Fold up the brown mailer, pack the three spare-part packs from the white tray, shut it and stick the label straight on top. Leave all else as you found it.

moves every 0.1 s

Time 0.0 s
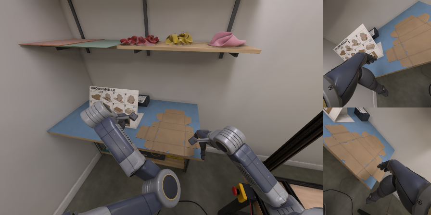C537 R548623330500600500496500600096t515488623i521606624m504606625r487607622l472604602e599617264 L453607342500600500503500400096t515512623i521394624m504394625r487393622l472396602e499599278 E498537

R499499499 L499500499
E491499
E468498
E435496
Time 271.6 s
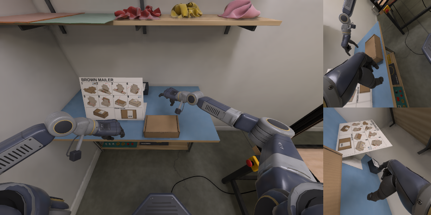C545 R508621387476584549424452544058t515497624i515597625m506544574r490541566l479539560e596585297 L445620317492597523405499470017t515475624i515431626m506456574r490460566l479461559e373568242 E500545

R502489486510508524500e515522477
R500485482508506525500
R500484478506505526500
R501485476502504527500e508517479
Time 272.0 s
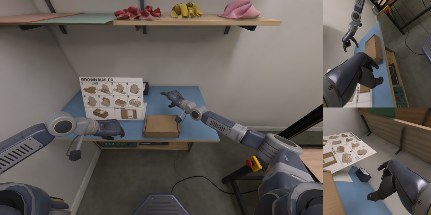C545 R508615382457566561448426543058t515497624i515597625m506544574r490541566l479539560e601595286 L445620317492597523405499470017t515475624i515431626m506456574r490460566l479461559e373568243 E500545

R502488477498502527500e506513482
R502492481496501524500e504510486
R502495485496500519500e502508490
R502496490496500514500e501506493
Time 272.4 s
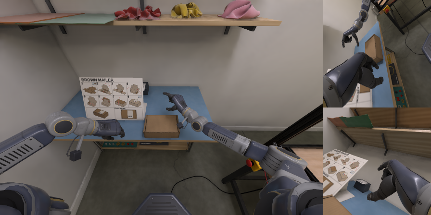C545 R508610373436546561483414547058t515497624i515597625m506544574r490541566l479539560e603600279 L445620317492597523405499470017t515475624i515431626m506456574r490460566l479461559e373568243 E500545

R502497494497500509500e501503496
R501499496e500501499
Re500500501
hold
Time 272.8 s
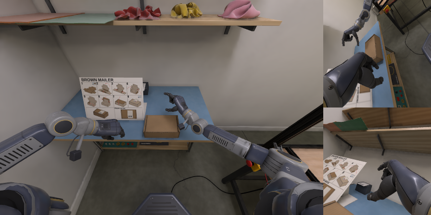C545 R508609371432542560490414550058t515497624i515597625m506544574r490541566l479539560e604601278 L445620317492597523405499470017t515475624i515431626m506456574r490460566l479461559e373568243 E500545

hold
hold
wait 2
R501500501
hold
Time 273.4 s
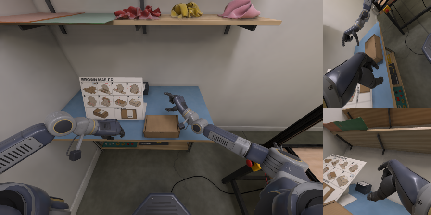C545 R508609372432542560490414550058t515497624i515597625m506544574r490541566l479539560e604601278 L445620317492597523405499470017t515475624i515431626m506456574r490460566l479461559e373568243 E500545

hold
hold
B501500501
B507498505
B518494512
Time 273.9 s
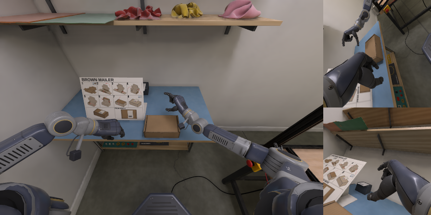C545 R508609372432542560490414549058t515497624i515597625m506544574r490541566l479539560e604601279 L446620318492597523405500470017t515475625i515431626m506456574r490460566l479461559e373568244 E500545

B530490519
B539488525
B546486529
B551484533
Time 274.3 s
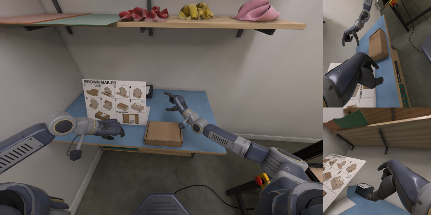C545 R508609372432542560490414550058t515497624i515597625m506544574r490541566l479539560e603601279 L445620318492597523405499470017t515475625i515431626m506456574r490460566l479461559e372568243 E500545

B554484535
B555484536
B552485534
B547486531
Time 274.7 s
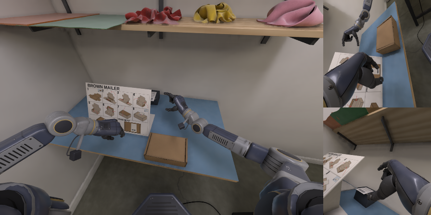C545 R508609371432543560490414550058t515497624i515597625m506544574r490541566l479539560e603601278 L445620317492597522405499470017t515475625i515431626m506456574r490460566l479461559e372568242 E500545

B541488526
B532490521
B521493514
B510496507
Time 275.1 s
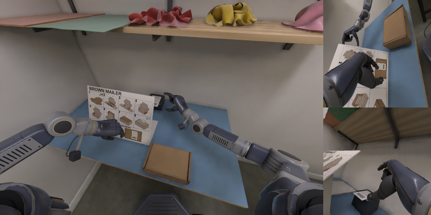C545 R508609371432543560490414550058t515497624i515597625m506544574r490541566l479539560e603601276 L445620317492597522405499470017t515475625i515431626m506456574r490460566l479461559e372568241 E500545

hold
hold
hold
hold
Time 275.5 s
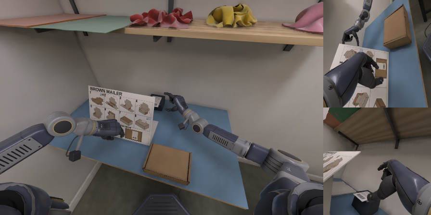C545 R508609371432542560490414549058t515497624i515597625m506544574r490541566l479539560e604601279 L445620317492597523405499470017t515475625i515431626m506456574r490460566l479461559e373568243 E500545

hold
hold
hold
hold
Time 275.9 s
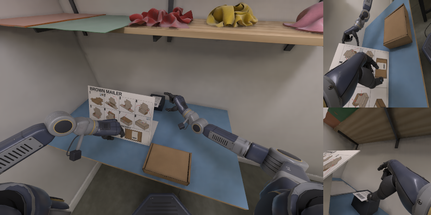C545 R508609371432542560490414550058t515497624i515597625m506544574r490541566l479539560e604601278 L445620317492597523405499470017t515475625i515431626m506456574r490460566l479461559e373568243 E500545

R500499498
Rt500503500i500498500
R498506500t500511500i500490500
R494516501t500513500i500488500
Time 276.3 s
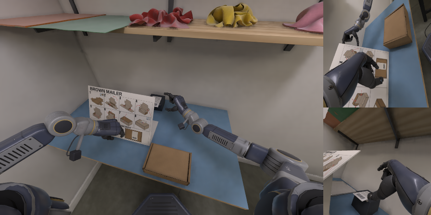C545 R508610372432543560490414550053t515501624i515593626m506544574r490541566l479539560e603601278 L445620317492597523405499470017t515475625i515431626m506456574r490460566l479461559e373568243 E500545

R490521501501500501500t500513500i500488500
R490522501t500512500i500488500
R490522501t500511500i500488500
R491521501501501501500t500510500i500488500
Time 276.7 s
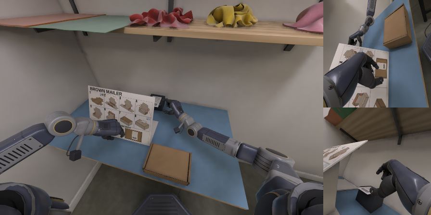C545 R504619372432541560491413549031t515515624i515579626m506544574r490541566l479539560e598604281 L446620317492597523405499470017t515475625i515431626m506456574r490460566l479461559e373568243 E500545

R491521502t500509500i500489500e486505509
R490521503t500509500i500495500e486503511
R490520506t500499500i500497500
R489519508t501511497i502485496m500500499r500500499l500500499
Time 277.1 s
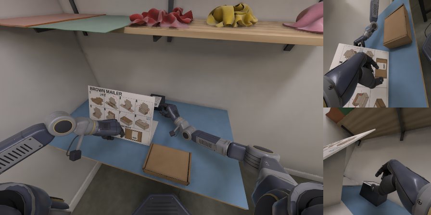C545 R499629375432540561492413548015t515526624i515568626m507544574r490541566l479539560e592607285 L445620317492597523405499470017t515475625i515431626m506456574r490460566l479461559e373568243 E500545

R489516510501500500500t500503500i500498500m499500500r500499500l500501500
R489514512t501512497i501490497m500500499r500500499l500500499
R492509509t500496501i499506501
R497503503t500497501i499505501m500500501r500500501l500500501
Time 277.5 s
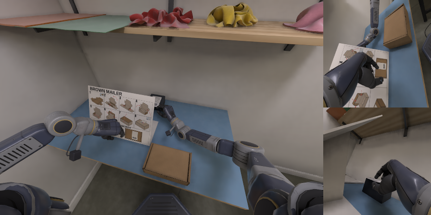C545 R494636379432540561492412547003t516533623i516558623m506544573r490540565l479539559e584608290 L446620317492597523405499470017t515475625i515431626m506456574r490460566l479461559e373568243 E500545

Rr500500501l500500501
hold
hold
R498501504
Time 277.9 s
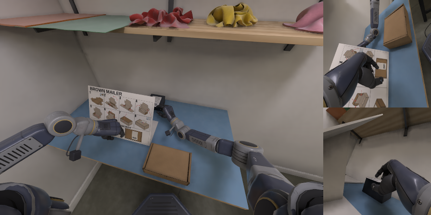C545 R494636380432540562492412548011t515528624i515565625m506544575r490540566l478539560e584608290 L445620317492597523405499470017t515475625i515431626m506456574r490460566l479461559e373568243 E500545

R494503510
R492503513
R492502513
R493500512
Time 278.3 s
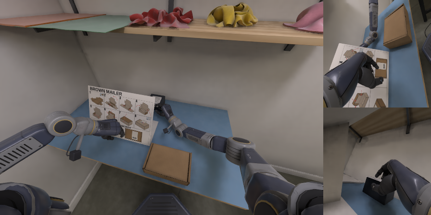C545 R491637385432540561492412548011t515528624i515565625m506544575r490540566l478539560e578607294 L446620317492597523405499470017t515475625i515431626m506456574r490460566l479461559e373568243 E500545

R493499512
R493499512
R494499512
R496499508
